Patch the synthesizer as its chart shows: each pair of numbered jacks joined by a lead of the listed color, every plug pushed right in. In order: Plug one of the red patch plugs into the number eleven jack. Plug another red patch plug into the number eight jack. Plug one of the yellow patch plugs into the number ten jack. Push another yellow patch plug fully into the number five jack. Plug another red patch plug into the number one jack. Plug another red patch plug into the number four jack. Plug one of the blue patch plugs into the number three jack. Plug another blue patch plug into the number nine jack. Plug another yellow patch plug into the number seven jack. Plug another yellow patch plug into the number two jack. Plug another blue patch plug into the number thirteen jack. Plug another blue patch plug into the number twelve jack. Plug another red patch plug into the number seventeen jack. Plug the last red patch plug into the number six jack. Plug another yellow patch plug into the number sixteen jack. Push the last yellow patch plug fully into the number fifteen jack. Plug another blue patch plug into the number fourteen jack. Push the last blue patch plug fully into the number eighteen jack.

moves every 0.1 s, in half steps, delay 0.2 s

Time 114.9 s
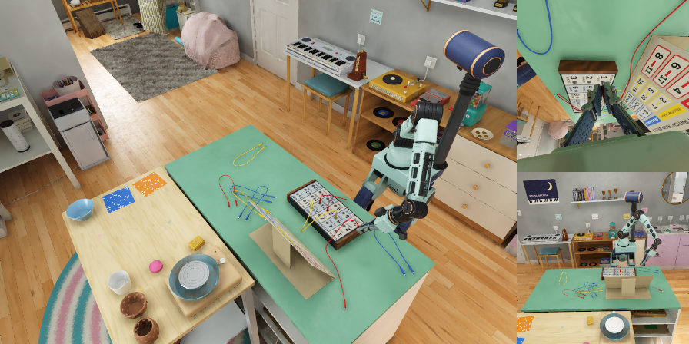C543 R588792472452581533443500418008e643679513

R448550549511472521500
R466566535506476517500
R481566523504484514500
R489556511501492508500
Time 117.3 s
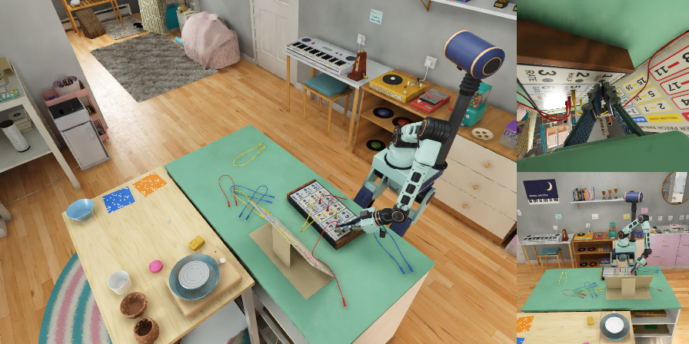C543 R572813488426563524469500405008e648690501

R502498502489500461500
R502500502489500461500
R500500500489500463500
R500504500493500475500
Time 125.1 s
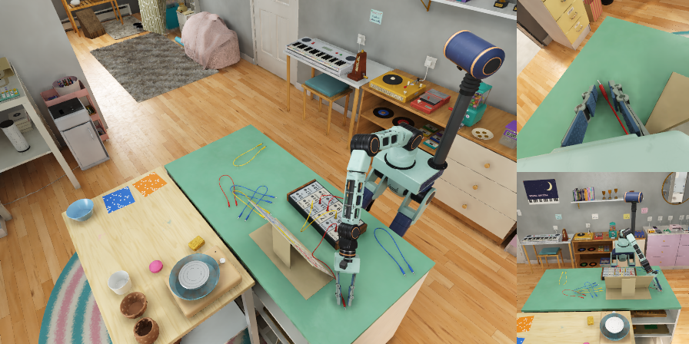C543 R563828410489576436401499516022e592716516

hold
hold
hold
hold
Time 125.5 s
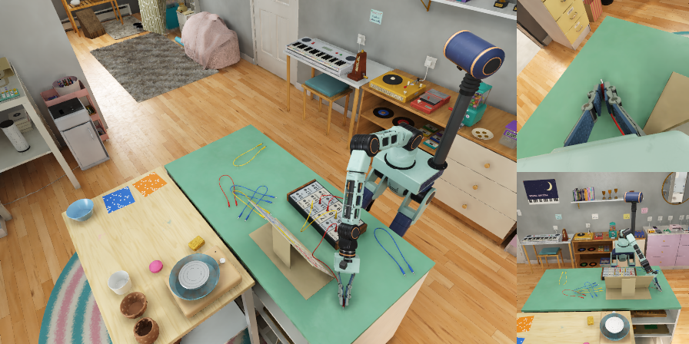C543 R563828410489576436401500516007e592716516

R500498500
R500480502504504498500
R500458502508508499500
R501442506516514498500
R500438512522522495500
R496430515526528495500
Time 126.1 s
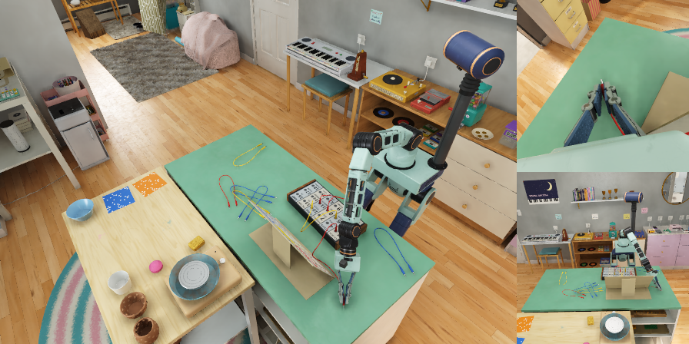C543 R563824411489578438402500518007e596711515

R496430517526528495500
R496430517525528493500
R494430517525528491500
R494432519525528489500
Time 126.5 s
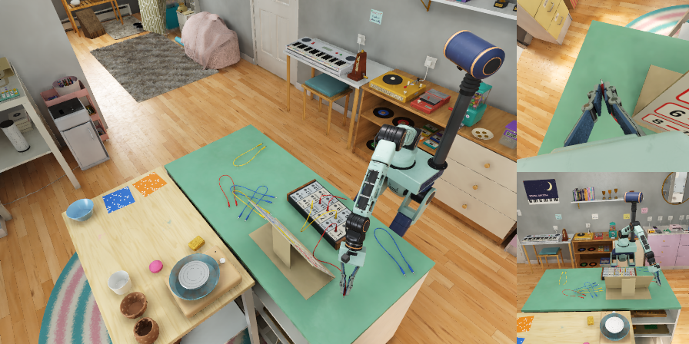C543 R563808414483589457408501538007e618698505

R493432523525530489500
R494440531524528487500
R493444539522528485500
R492454549522528483500
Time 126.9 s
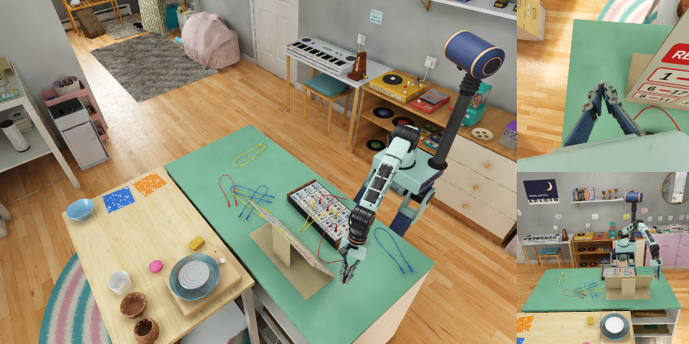C543 R562795418484595474416501555007e623698502

R491462558522528483500
R490476564520528481500
R491486568519528479500
R489496572519528479500
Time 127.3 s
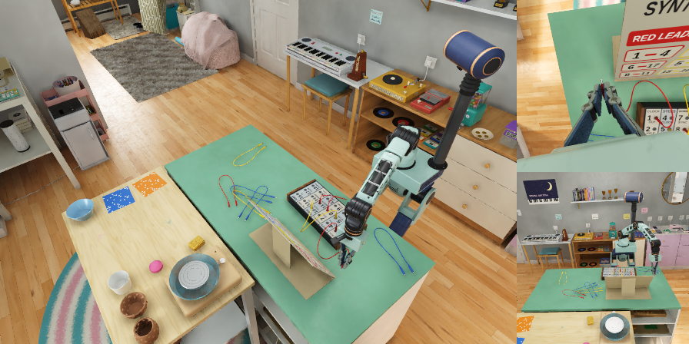C543 R561785428492599492430500571007e621701502

R489502572517528478500
R491502574515528478500
R491502574513526478500
R491504574513526476500
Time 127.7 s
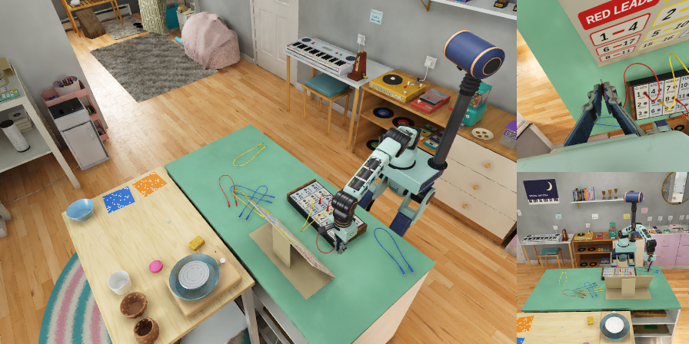C543 R559783445510599505449500586007e612704505

R491504574513528474500
R491504574511528474500
R492504576509528475500
R492504576507528475500e467504528
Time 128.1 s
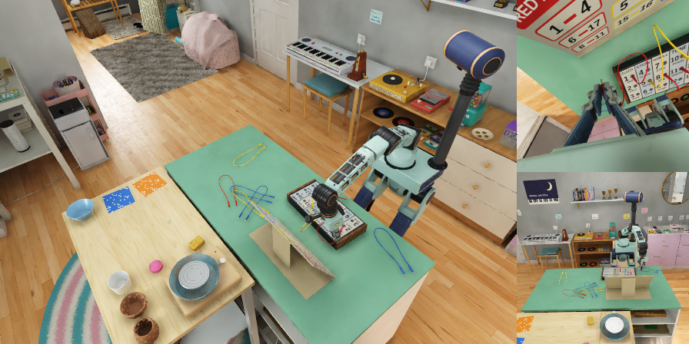C543 R558784459526596510465500594007e606705509

R491504574507526475500
R494508575505526475500
R494514575505528473500
R495520573503528473500
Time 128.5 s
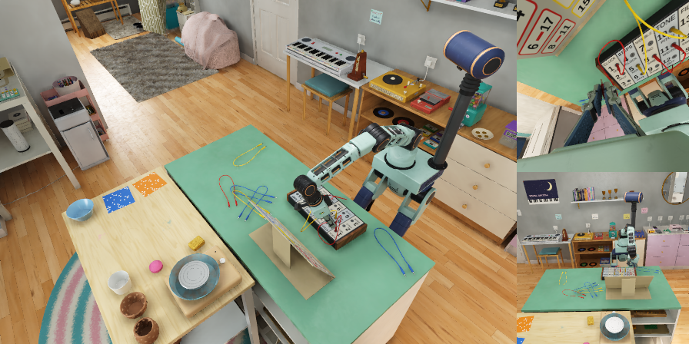C543 R557785478548588506488500599007e597706518

R495532567501526474500
R496544561499526474500
R497554553499526474500
R497558541497524478500
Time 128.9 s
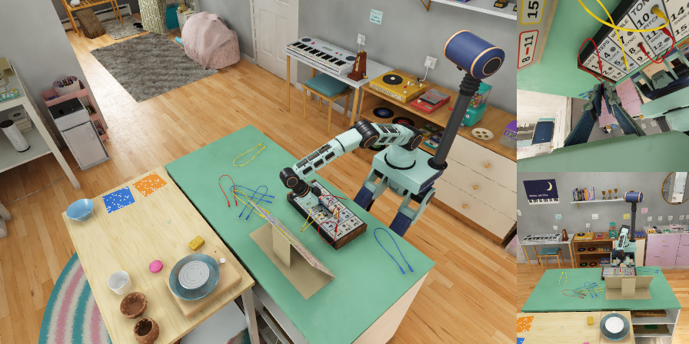C543 R556790493564576494509500600007e588710527

R498560531498520482500
R499554522498512488500
R500544514
R499522506
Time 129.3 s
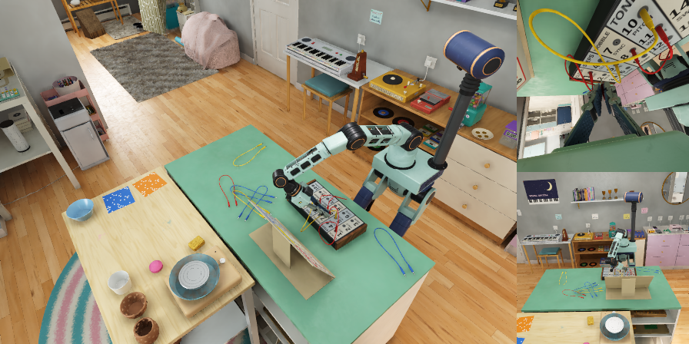C543 R556801501573566482524500597007e582717532

R500508502500500502500
R500500500
hold
hold
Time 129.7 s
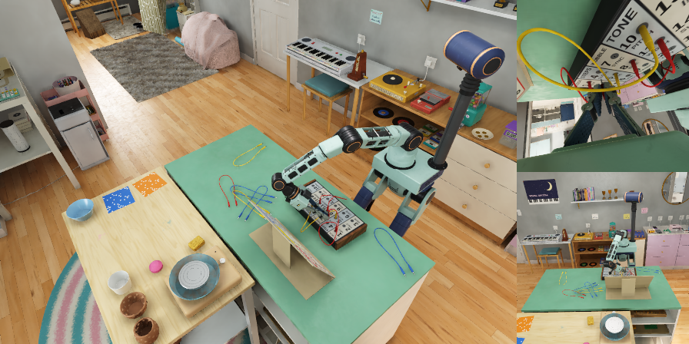C543 R556807503574564480526500597007e580721533

hold
hold
R498506498500500498500
R496510499499500494500
R496512499
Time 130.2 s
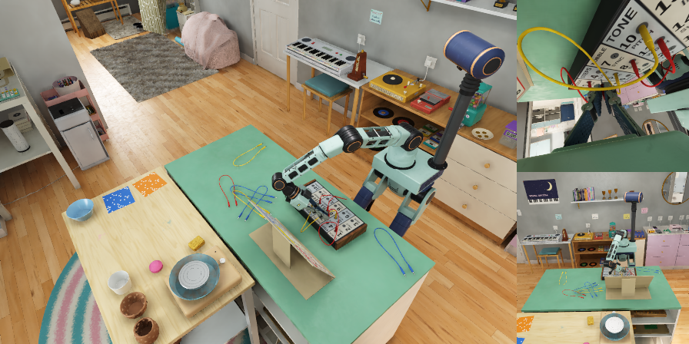C543 R556807503574564480526500597007e580721533

R498512498
R500510500
R500510500
R500510500
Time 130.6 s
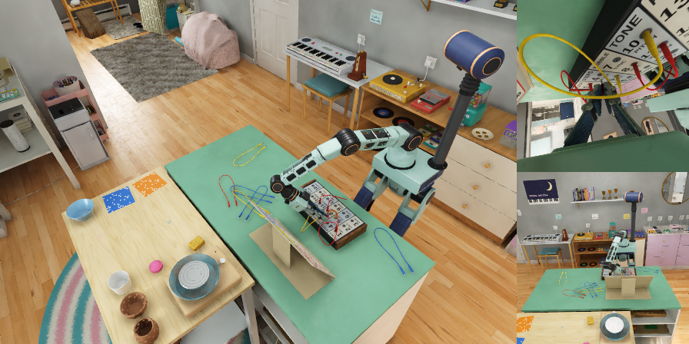C543 R555810503576562480526499597007e578725534

R500508500
R500508500
R500510500
hold
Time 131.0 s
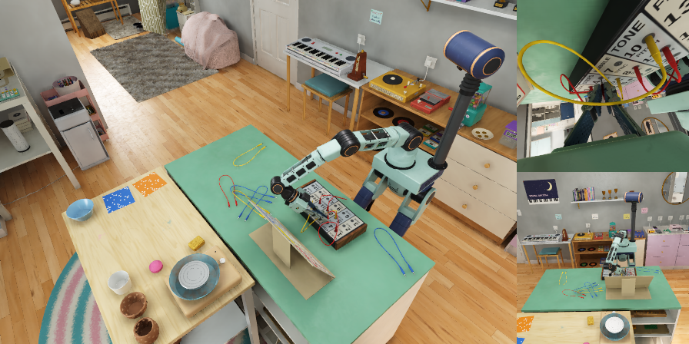C543 R555812503576562480526499597007e578726533

hold
hold
hold
R500500498502500516500
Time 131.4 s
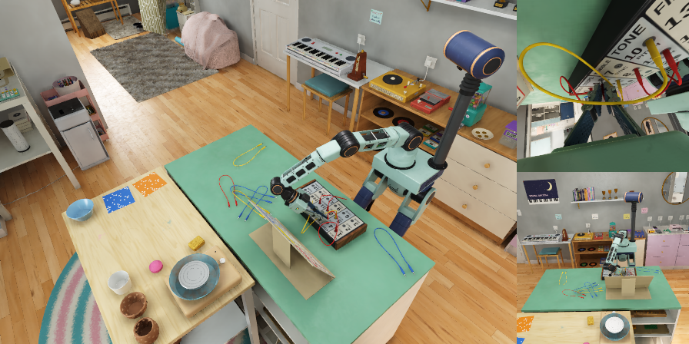C543 R555813503576562480526499597007e578727534

R502500498506500531500
R502498500509500541500
R500498500509500541500
R500498498509500539500
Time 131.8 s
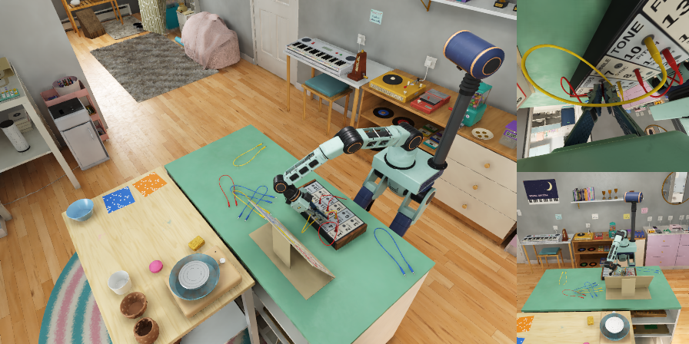C543 R556813503568571482526500597007e582718531

R500498498509500537500
R500502498507500523500
R498508500
hold
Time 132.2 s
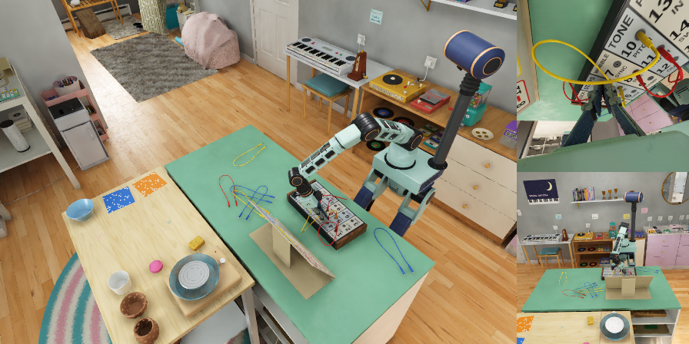C543 R556812503545588487526500597008e595700527

hold
hold
R498514500
R498518500
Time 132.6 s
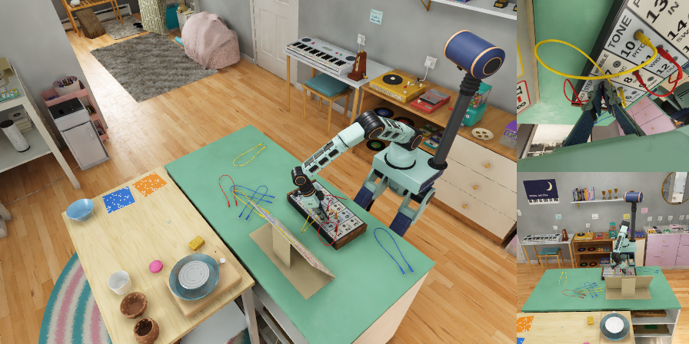C543 R556812503543589488526500597008e596699526

R498522498
R498522498
R500520498
R500514498
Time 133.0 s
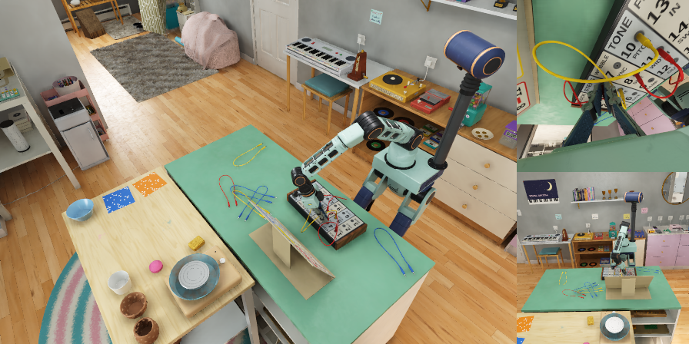C543 R556813503543589489526500597008e596699526

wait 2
R500508498
R500504498
R500500498
R500498498
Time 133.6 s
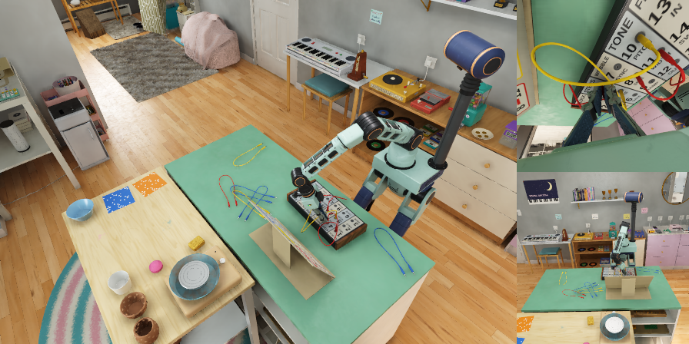C543 R556813503544589488526500597007e595700526

R500496498e507496493
hold
R500494498
hold
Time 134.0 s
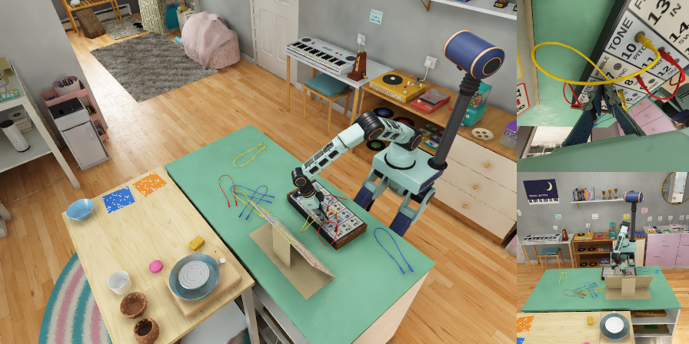C543 R556813503543590489526499597008e597699525

hold
R500494498498500500511
hold
R500498500
hold
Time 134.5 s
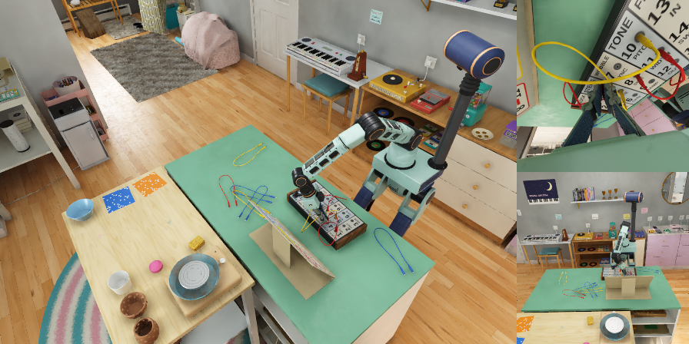C543 R556813503542590489526500597010e597699525

R496488502
R488462504500498500500
R484438502500490502500
R486420498501480506500
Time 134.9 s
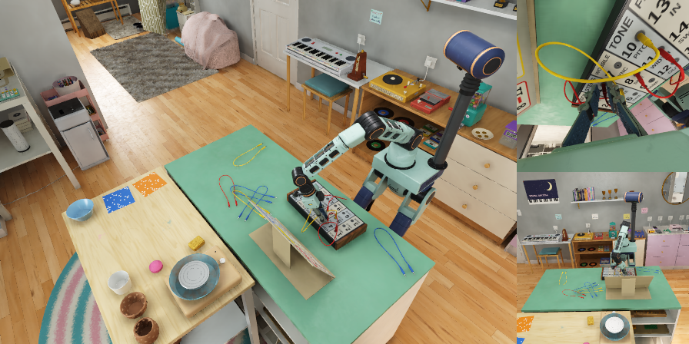C543 R556812502542590488526500597019e597698525

R500416488501470510500
R523420475502466512500
R544430464501464510500
R553438459501464510500
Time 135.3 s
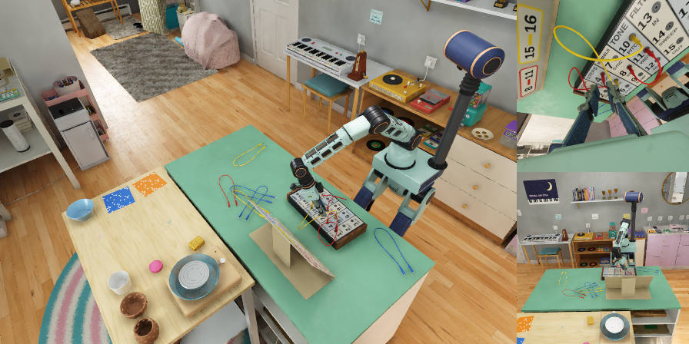C543 R554794501538592496509501600019e605689526

R561446456499464510500
R568458451499464510500
R572472448499464510500
R574484446497464508500
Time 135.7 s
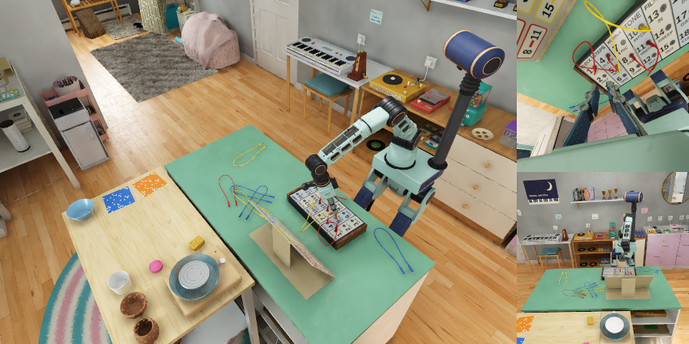C543 R564782493531595504486500599019e615682526

R574490446495466509500
R576494446495466509500
R578498448495464509500
R580500445493464509500
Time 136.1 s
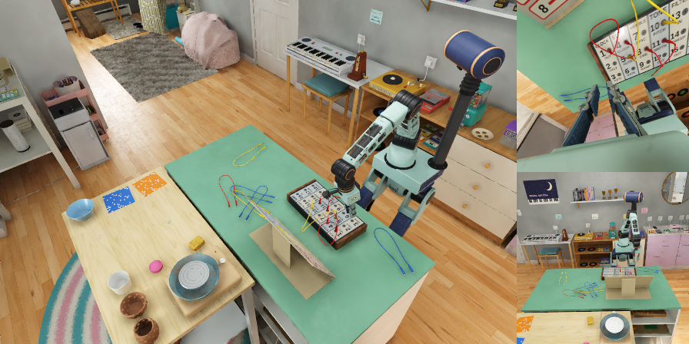C543 R582777479521597510457500590019e630675525

R578498448493466509500
R578498448493464507500
R576498448493464507500e540494497
R576498448491466507500
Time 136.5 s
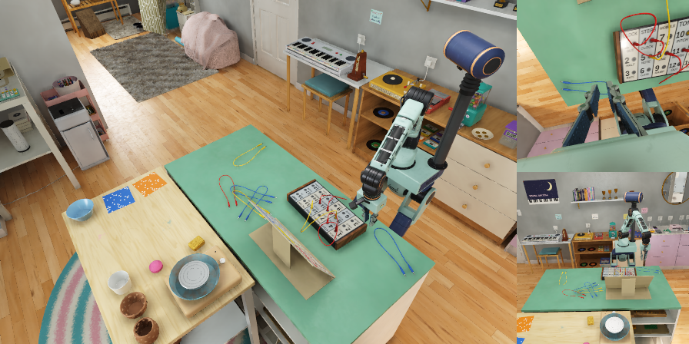C543 R596777469512599510437500578019e637672525

R580500447491466505500
R578502449491464505500
R574510450491464505500
R574520452488466504500
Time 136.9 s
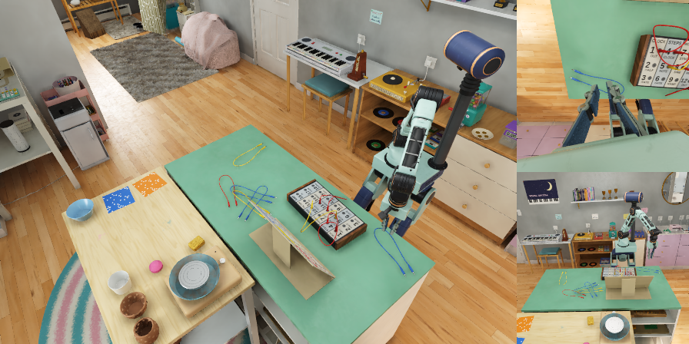C543 R613777457504600507419500558019e645671524

R567536457488466502500
R558552464488466504500
R550566469488464502500
R539574477488464502500
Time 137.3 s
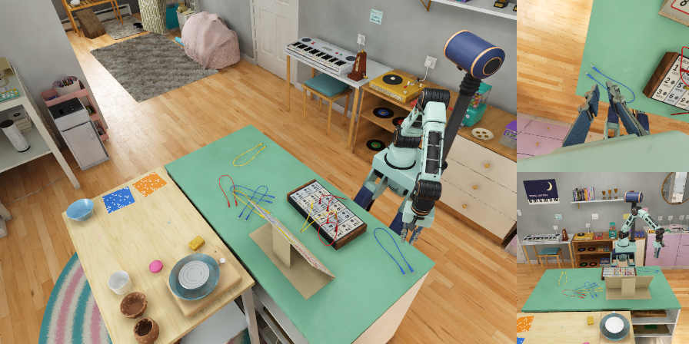C543 R630783445499600499405500531019e650673521

R528580484488466502500
R526584486488464500500
R523578487490466497500
R521570489490470497500
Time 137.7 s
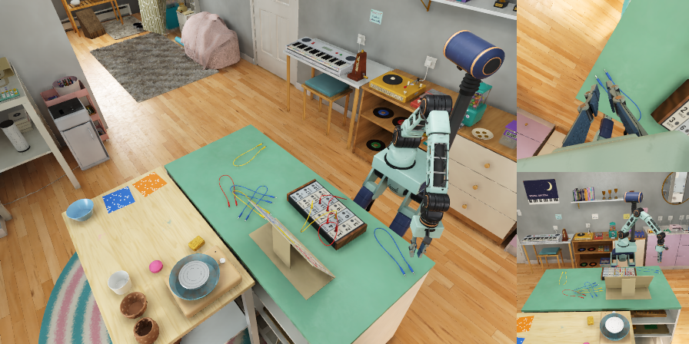C543 R638799440499600491400499505019e649677515

R517558492490476499500
R513544492492482499500
R507528495496488499500
hold
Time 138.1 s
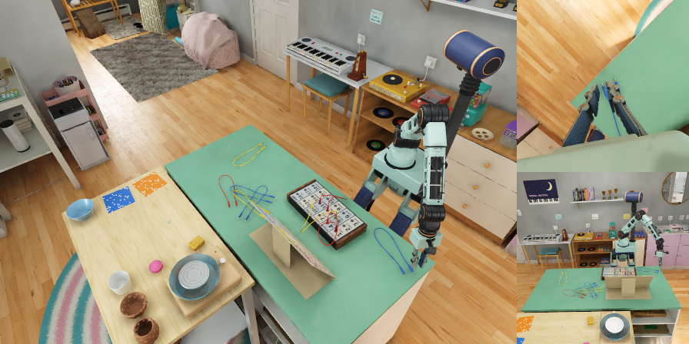C543 R642813437502599484401500484019e646682509

hold
hold
hold
R499506506492500497507
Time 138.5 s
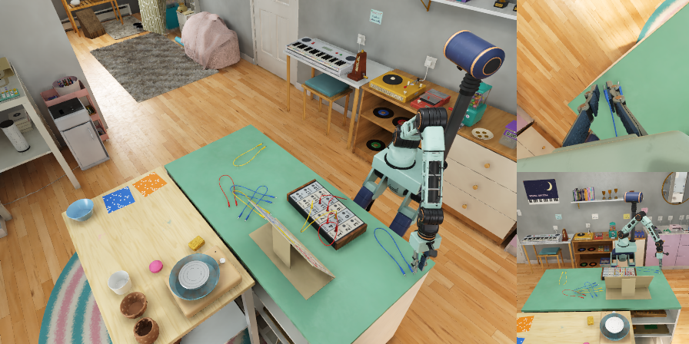C543 R643816437504598483402500480019e645683509

R498510512481500496500
R496514519473500493500
R497518521467500492500
R495520521465500492500
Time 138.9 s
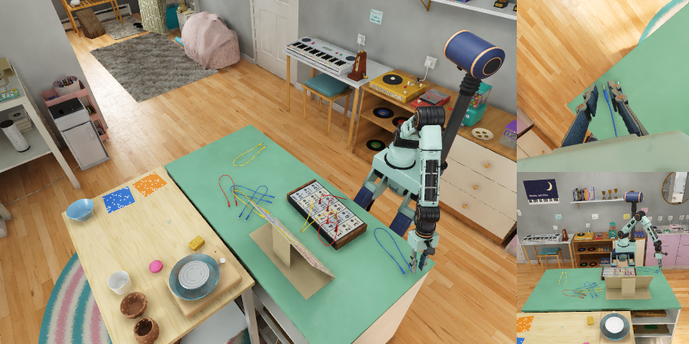C543 R643817438505596474402500480026e640681512

R497518521467500492500
R496516517471500492500
R498516512473500493500
R499516508477500493500
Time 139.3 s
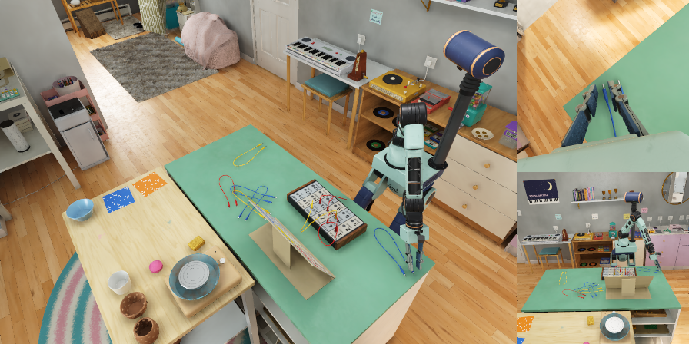C543 R642822443509586451402499480026e624683517

R499514508479500495500
R497514506481500494500e440544502
R501514504483500496500e446544501
R500518502488500498500e461540495
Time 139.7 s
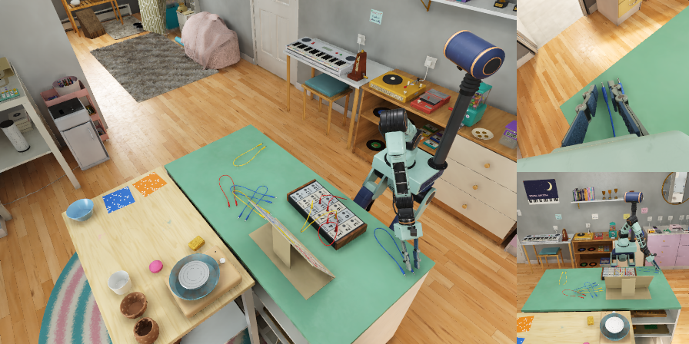C543 R642824445512578438402500481026e614689517

R500520502492500497500e475532491
R500514502e487518494
Re494506499
hold
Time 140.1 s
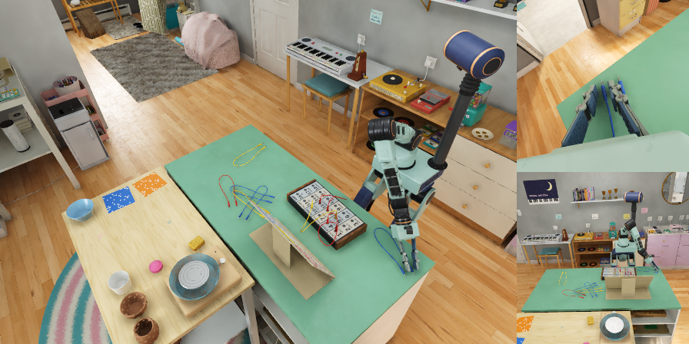C543 R642828446514570430402500481026e605698516

hold
R500506500502500500490
R500506500502500500490
R500506500502500500490
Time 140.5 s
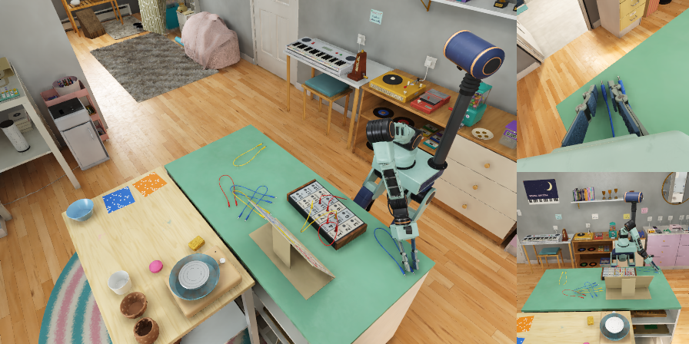C543 R642828446514570430402500481026e604698516

R502504502502498500481
hold
R502504500502500500500
hold
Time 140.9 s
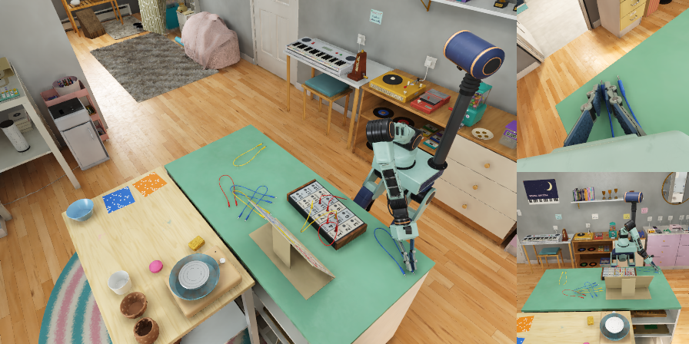C543 R642828446514570430402500480008e604699516

hold
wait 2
R500490500504500499500
R500468500506500501500
R496438499515500504500
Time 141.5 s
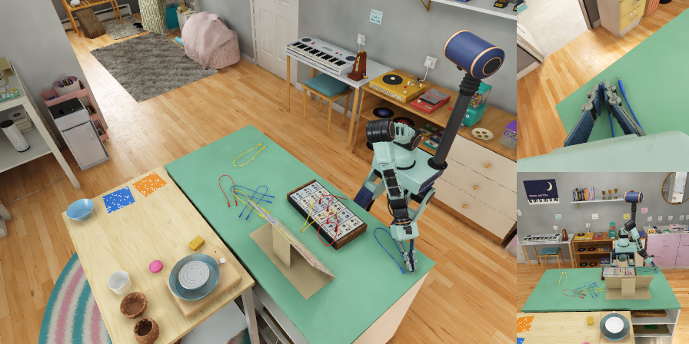C543 R642828446514571431402500481008e605697517

R494416499525500507500
R492402497533500508500
R492398497537500507500
R486398498539500509500
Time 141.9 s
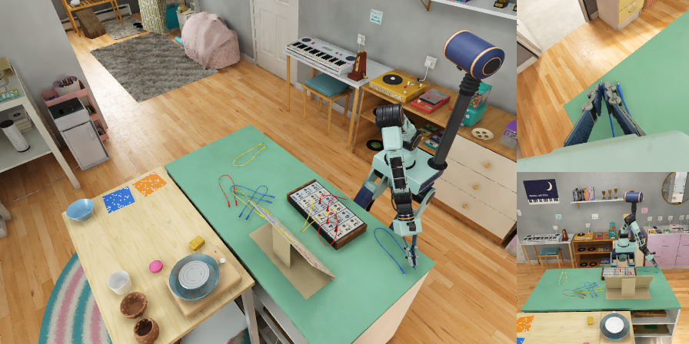C543 R641816445512578438402500481008e616683524

R476400501538500509500
R455428510538500509500
R430478519538500509500
R417522525537500507500
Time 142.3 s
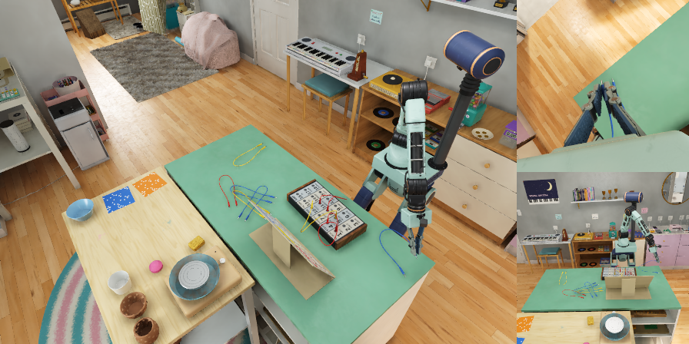C543 R638794445507592462402500481008e636668534

R415548529539500509500
R418550539538500509500
R422538551538500511500
R428514564538500511500
